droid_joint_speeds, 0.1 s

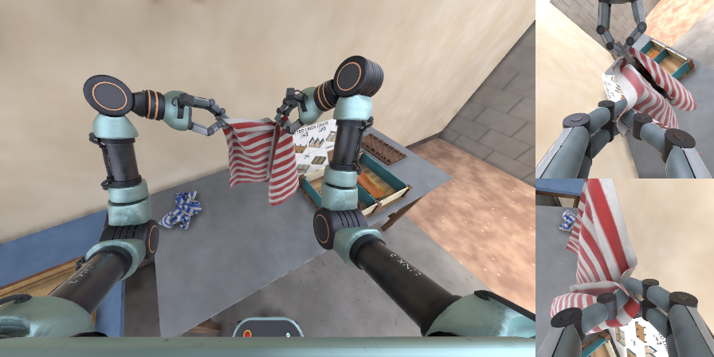R joints 49 -12 102 25 -112 13, 620 -42 566, 48 57 -66, 81 0 59, 0, tips 0 -4 141, 12 8 145, -12 7 144. L joints 43 15 110 65 -98 18, 585 128 591, 47 -74 -48, -72 0 -69, 0, tips 0 5 145, 12 -2 146, -12 -1 146. Torso joints 872. Base. Head 0 48. Camera 131 0 852, 67 0 -74, 0 -100 0

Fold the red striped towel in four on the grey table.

[0.00, 0.00, 0.00, 0.00, 0.00, 0.00, 0.82, 0.000, -0.052, 0.010, 0.000, 0.035, 0.009, 0.000, 0.037, 0.001, 0.00, 0.00, 0.00, 0.00, 0.00, 0.00, 1.00, 0.000, 0.000, 0.000, 0.000, 0.000, 0.000, 0.000, 0.000, 0.000, 0.000, 0.000, 0.000, 0.00, 0.00, 0.00]
